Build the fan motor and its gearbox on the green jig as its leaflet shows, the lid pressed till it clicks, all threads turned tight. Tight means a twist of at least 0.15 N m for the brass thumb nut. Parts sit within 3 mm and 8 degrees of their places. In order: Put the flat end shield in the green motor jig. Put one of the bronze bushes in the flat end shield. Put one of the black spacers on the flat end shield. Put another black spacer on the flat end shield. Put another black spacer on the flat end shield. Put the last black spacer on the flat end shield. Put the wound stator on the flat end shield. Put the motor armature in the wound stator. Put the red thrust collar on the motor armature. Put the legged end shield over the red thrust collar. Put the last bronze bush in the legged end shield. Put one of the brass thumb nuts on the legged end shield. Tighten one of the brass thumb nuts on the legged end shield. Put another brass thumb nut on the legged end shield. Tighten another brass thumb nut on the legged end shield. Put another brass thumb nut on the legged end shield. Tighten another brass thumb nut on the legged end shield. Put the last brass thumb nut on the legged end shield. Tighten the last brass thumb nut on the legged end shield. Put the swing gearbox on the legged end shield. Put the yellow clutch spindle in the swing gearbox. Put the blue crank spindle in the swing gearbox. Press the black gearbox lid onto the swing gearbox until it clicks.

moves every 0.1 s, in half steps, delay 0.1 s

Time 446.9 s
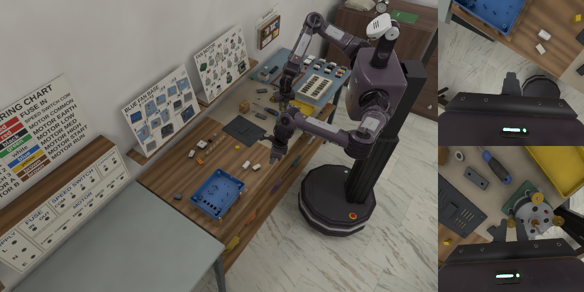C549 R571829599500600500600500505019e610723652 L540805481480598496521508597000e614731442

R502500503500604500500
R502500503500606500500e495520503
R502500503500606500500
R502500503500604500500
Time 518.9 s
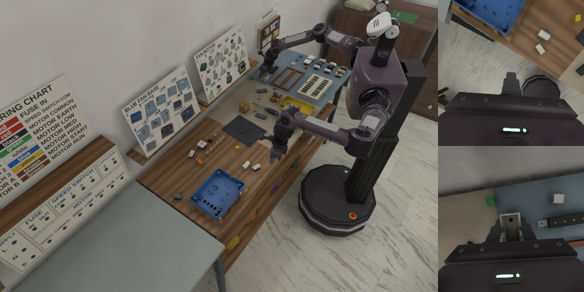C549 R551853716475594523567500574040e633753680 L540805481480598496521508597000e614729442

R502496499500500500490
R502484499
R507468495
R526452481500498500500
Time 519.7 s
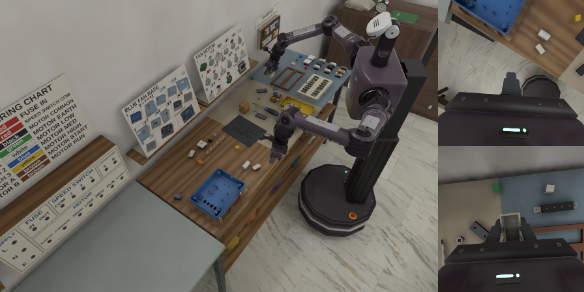C549 R560840707472594521560500580040e646746686 L540805481480598496521508597000e614729442

R528468419499464498500e539496509
R518470418499462498500e525496504
R518472418499462498500e520496503
R519472420500462500500e517496503
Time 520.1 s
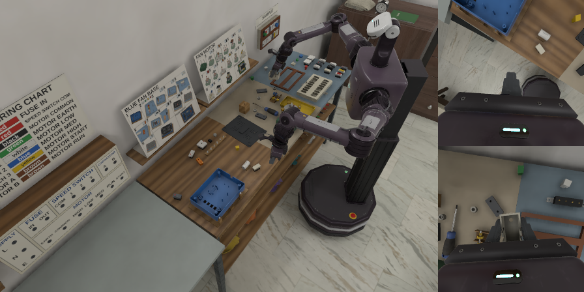C549 R566832687468594511533500594040e659744689 L540805481480598496521508597000e614729443

R519472420498462501500
R519472420499462498500
R518472421499464498500
R518472421500464500500
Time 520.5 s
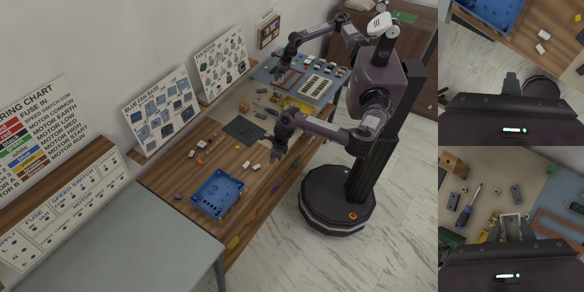C549 R569827672466594503509500600040e662744689 L540805481480598496521508597000e614729443

R519474420500462500500
R519472420500462500500
R519472420498462501500
R520472422499462498500
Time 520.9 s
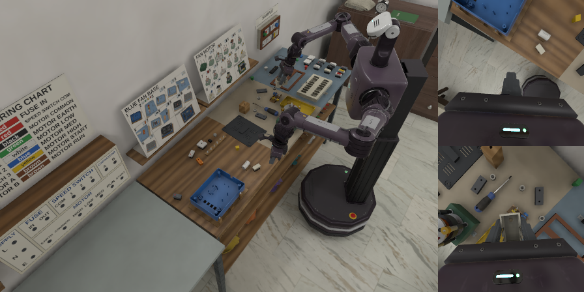C549 R573820652467594492477500597040e662743689 L540805481480598496521508597000e614729443

R520472422499464498500
R520472422500464500500e474482494
R520474422500462500500
R520472422500462500500
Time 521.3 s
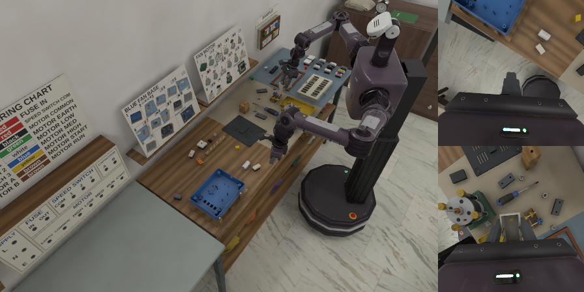C549 R577814635471594483450500587040e657740689 L540805481480598496521508597000e614729443

R522472421498464501500
R523470418497464500500
R523468412499464498500
R523468412500470500500e444470476
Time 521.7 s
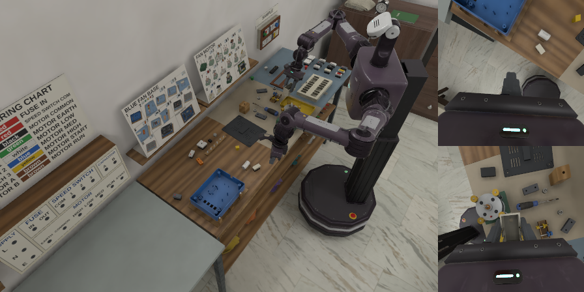C549 R581809619476594476431501572040e652738687 L540805481480598496521508597000e614729443

R523474418500480500500e448466475
R518490436500488500500e455478478
R514508458
R508520480
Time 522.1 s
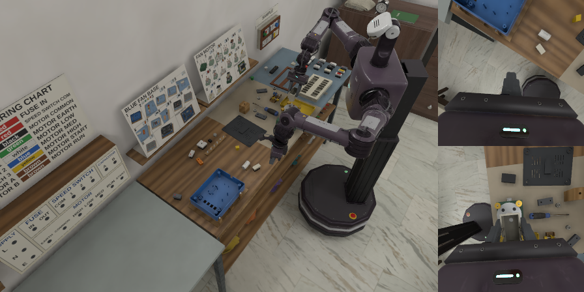C549 R584806602480594474422500562040e639732682 L540805481480598496521508597000e614729443

R504520495
R502512503
hold
R503500500
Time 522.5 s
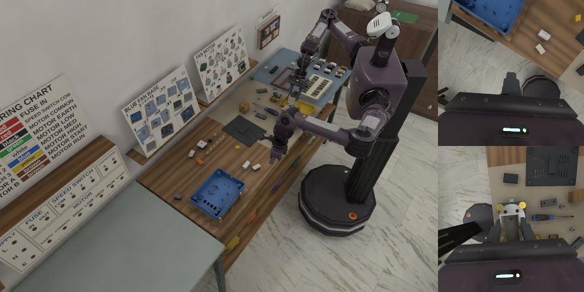C549 R584809601480594473422501562040e638733681 L540805481480598496521508597000e614729443

hold
hold
hold
R502498503
R501500504
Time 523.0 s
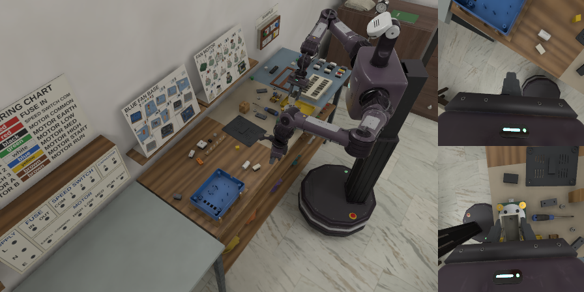C549 R584809601480594473422500562040e638733681 L540805481480598496521508597000e614729443

hold
hold
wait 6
R503500500
R503504500
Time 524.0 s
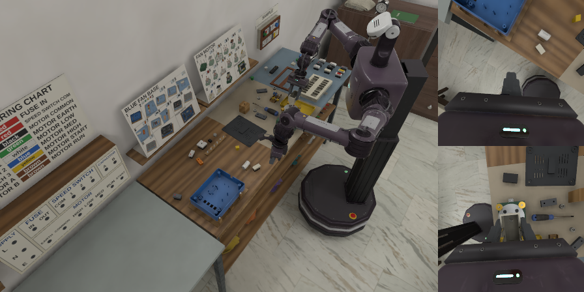C549 R584809601479594473422500562040e638733682 L540805481480598496521508597000e614729443

R504510499
R504510499498500501500
R503510500498502501500
R503510500
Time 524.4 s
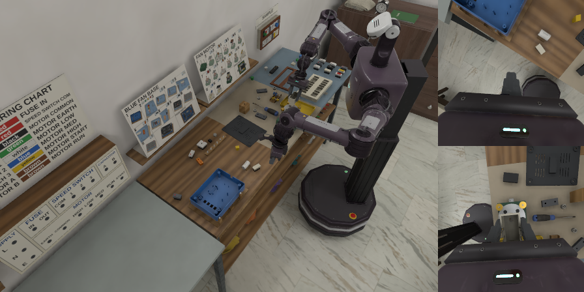C549 R585812601479594473422501562040e638734682 L540805481480598496521508597000e614729443

R503508500
R503508500
R501508502
R501508502
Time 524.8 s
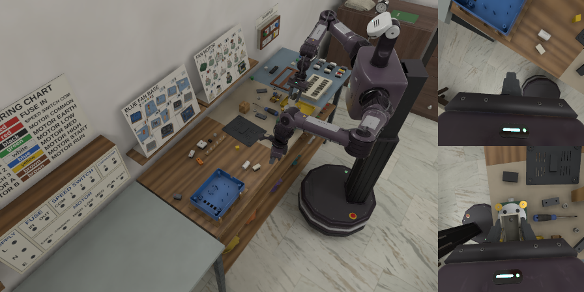C549 R585814601479594473422501563040e638735682 L540805481480598496521508597000e614729443

R503510500
R503510500
R503510500
R503510500
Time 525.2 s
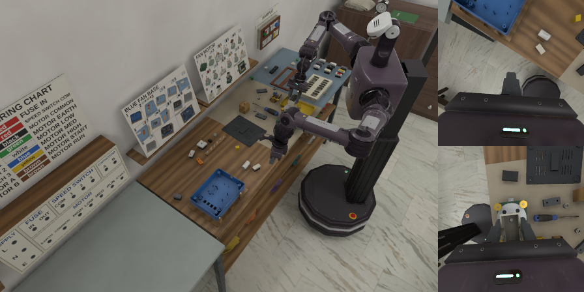C549 R585817601479594473422501563040e637736682 L540805481480598496521508597000e614729443

R503510500
R501510502
R501510502
R503508500
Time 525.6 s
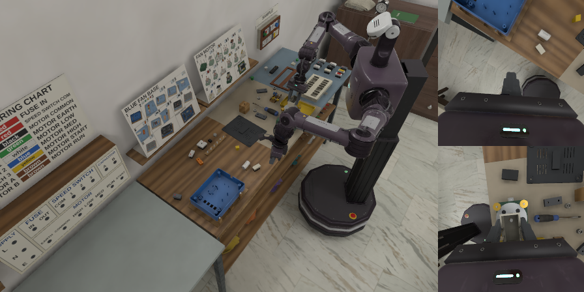C549 R584819601479594473422501563040e637737682 L540805481480598496521508597000e614729443

R503508500
R503508500
R503506500
R503504500
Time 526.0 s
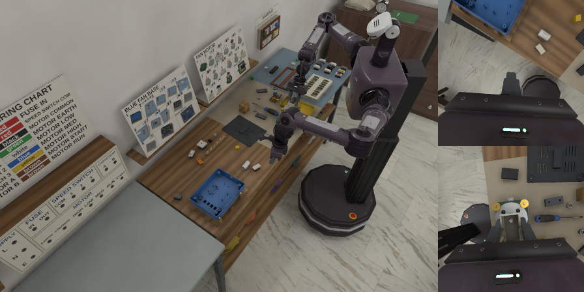C549 R584821601479594473422500563040e637738682 L540805481480598496521508597000e614729443

hold
hold
R503500500500500500533
hold
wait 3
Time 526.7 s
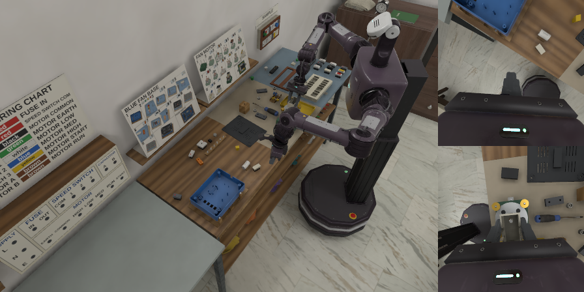C549 R584821601479594473422500563040e636738681 L540805481480598496521508597000e614729443

hold
hold
hold
hold
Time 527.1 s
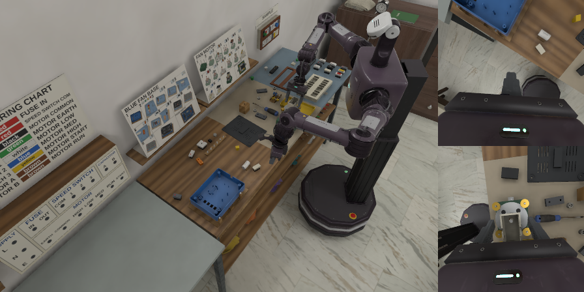C549 R585821601479594473422501563073e637738682 L540805481480598496521508597000e614729443

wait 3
R501492502
R501480502
R501460504
R499438513e513474501
R493438532503500498500e517470503 Le495504503
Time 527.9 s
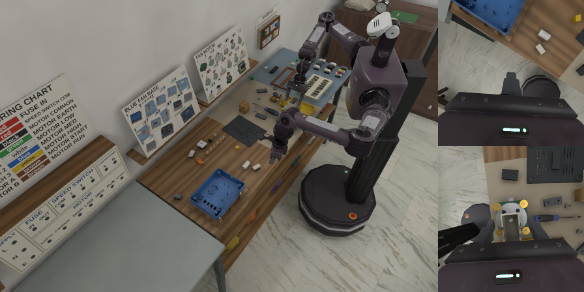C549 R584815602479594473422501563073e639735682 L540805481480598496521508597000e614729443

R482460562508500494500
R474492585511498492500
R470524592511498492500
R471544594513500491500
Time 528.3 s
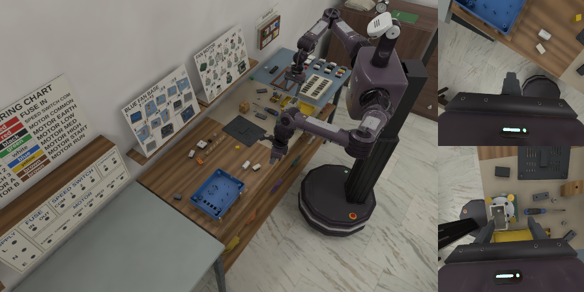C549 R581808613482596478422500562073e642733683 L540805481480598496521508597000e614730442

R474548592513500491500
R473546590513498491500e481502491
R474548592515500490500e475500489
R474550587514500492500e471506486
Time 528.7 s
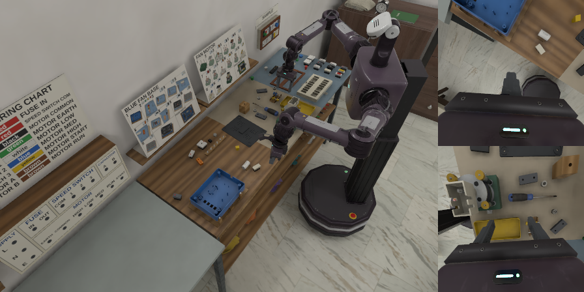C549 R575819634491599486421501562073e642735684 L540805481480598496521508597000e614730442

R475558582514498492500e468510486
R479566571514500492500e463510482
R485572552511500495500
R493570532508500497500
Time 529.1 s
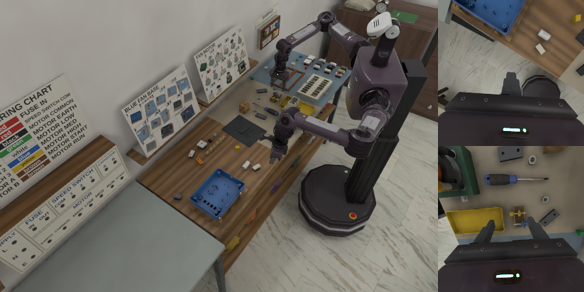C549 R569831652498600496421501561073e636737681 L540805481480598496521508597000e614730442

R499560516
R502548506502500499500
R502534503
R500518500
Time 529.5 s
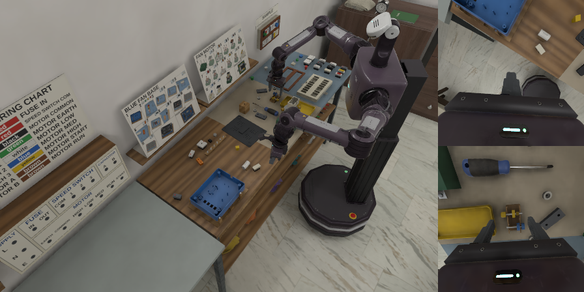C549 R568846657501600499421501561073e630743678 L540805481480598496521508597000e614730442

R502506499
hold
hold
hold
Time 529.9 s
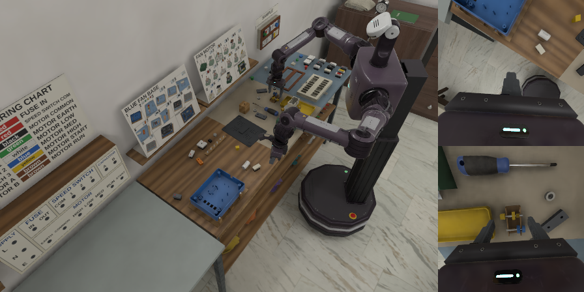C549 R568848656500600499421501561073e630743678 L540805481480598496521508597000e614730442

hold
hold
R502498499
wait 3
R500512500
R500526500501500502500
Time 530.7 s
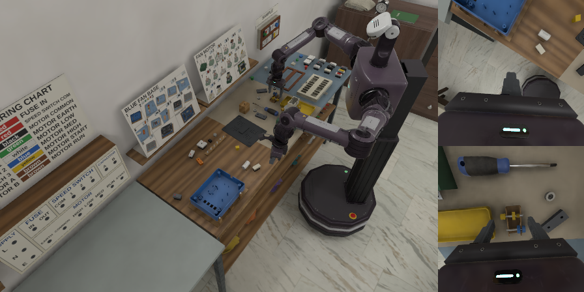C549 R568849656500600499421501561073e630744678 L540805481480598496521508597000e614730442

R501536502
R501538502
R500532500
R502522499
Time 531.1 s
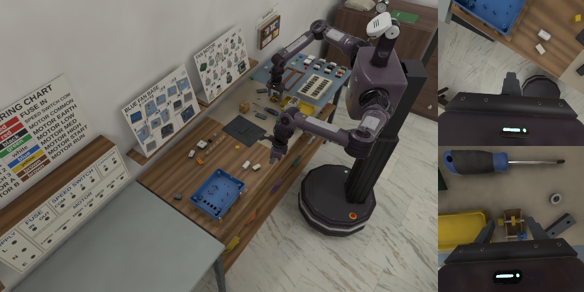C549 R568857656500600500421500561073e628747677 L540805481480598496521508597000e614730442

R503510500
hold
hold
hold
R502498499500500500460
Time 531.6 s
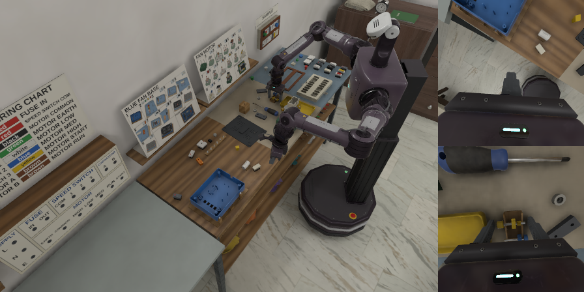C549 R568858656500600500421500561073e627748677 L540805481480598496521508597000e614730442

R502498499500500500460
R502498499500500500460
hold
R503498500500500500460
R501498502500500500490
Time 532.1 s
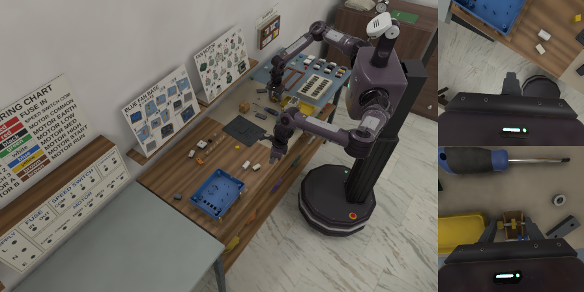C549 R568858656500600500421500561060e627748677 L540805481480598496521508597000e614730442

R501496502500500500490
R503486500501500502490
R503470500e500482500 Le492498506
R502448499500500500500
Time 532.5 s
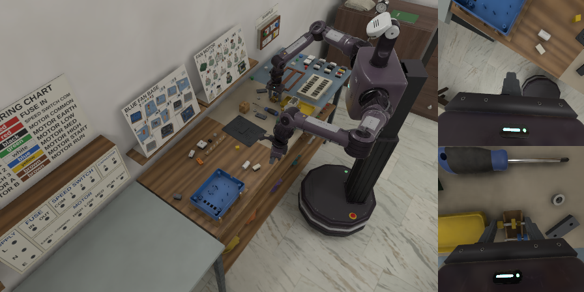C549 R568856656499600500421499561060e628746677 L540805481480598496521508597000e614730442

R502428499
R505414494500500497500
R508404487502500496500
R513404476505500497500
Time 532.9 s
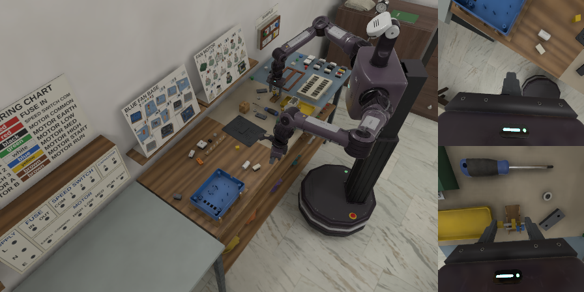C549 R568840656500600501421500561060e632739679 L540805481480598496521508597000e614730442

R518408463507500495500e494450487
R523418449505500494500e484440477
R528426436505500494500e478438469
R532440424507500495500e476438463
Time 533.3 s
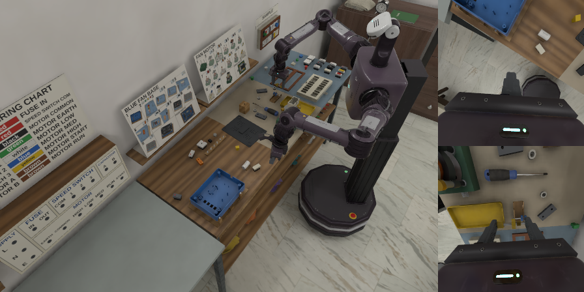C549 R571821646503600505421500561061e631727676 L540805481480598496521508597000e614730442

R534454417507500495500e470444455
R536466413505500494500e467446447
R538472412505500494500e465454444
R538474412507500495500e466454438
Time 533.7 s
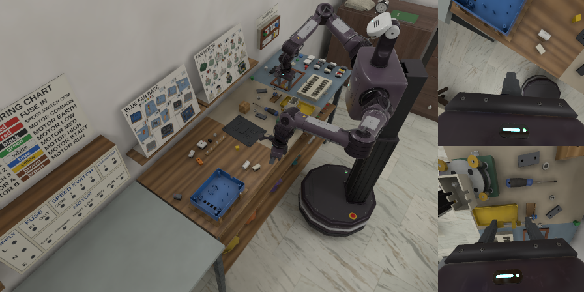C549 R578811628507599510421499561060e625715666 L540805481480598496521508597000e614730442

R538476412504500495500e466462438
R535480418502500496500e472470444
R531486429e479470443
R523502449e482484457
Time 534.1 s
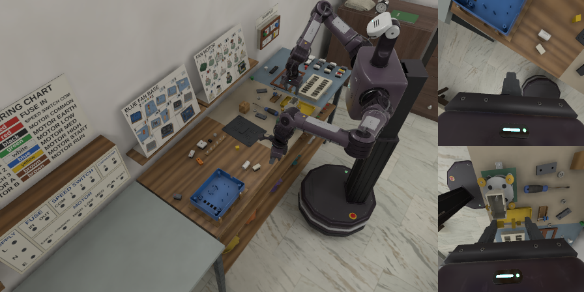C549 R585807609510599514421499561060e619707653 L540805481480598496521508597000e614730442

R515518470500500500500
R508526487
R502520499
R501512502
